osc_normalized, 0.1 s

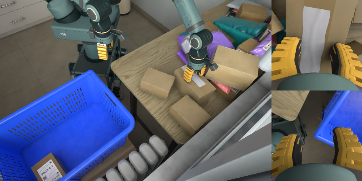R 468 250 471, 0 0 -100, 100 -7 0, 51. L 462 663 357, 16 13 -98, 60 -80 0, 50. Camera 1010 447 1021, -54 -6 -84, -13 99 1

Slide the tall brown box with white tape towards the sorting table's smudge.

[0.000, 0.000, 0.000, 0.000, 0.000, 0.000, -0.15, -0.051, -0.049, -0.002, -0.013, 0.014, -0.007, -0.10]
